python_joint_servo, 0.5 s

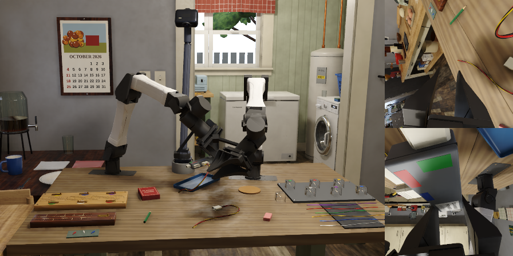R joints 61 19 89 32 62 -41, 246 150 132, -14 72 -67, -94 -31 -14, 44. L joints 2 11 107 19 54 60, 482 154 145, 52 -60 -60, -44 42 -80, 33. Camera 1764 222 537, -98 -10 -19, -10 99 0
right.servo_j([1.065, 0.327, 1.561, 0.555, 1.079, -0.708])
right.gripper.move(0.044)
left.servo_j([0.036, 0.198, 1.868, 0.340, 0.948, 1.053])
left.gripper.move(0.033)

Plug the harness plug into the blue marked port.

right.servo_j([1.153, 0.501, 1.321, 0.886, 1.053, -1.003])
right.gripper.move(0.034)
left.servo_j([0.033, 0.200, 1.859, 0.357, 0.963, 1.037])
